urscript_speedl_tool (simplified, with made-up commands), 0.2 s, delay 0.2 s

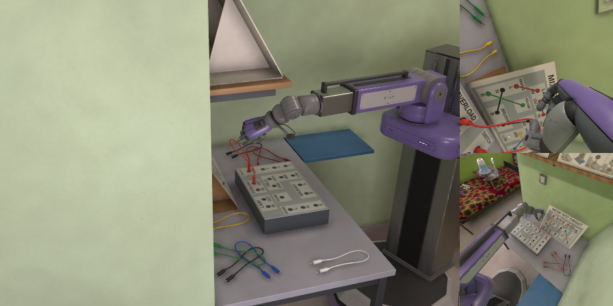R 67 872 1725, -22 80 56, -93 1 -37, 5, tips 18 31 104, 18 65 105, 6 36 85, -8 31 78, -18 33 70. Base. Camera 1928, 0 47 88, 100 0 0

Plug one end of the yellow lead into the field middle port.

speedl(in_tool([-0.066, 0.102, 0.011, 0.31, 0.41, 0.59]), a=5)
rq_move(241)
set_thumb([0.000, 0.000, 0.000])
set_index([0.000, 0.000, 0.000])
set_middle([0.000, 0.000, 0.000])
set_ring([0.000, 0.000, 0.000])
set_little([0.000, 0.000, 0.000])
set_base([0.000, 0.000, 0.00])
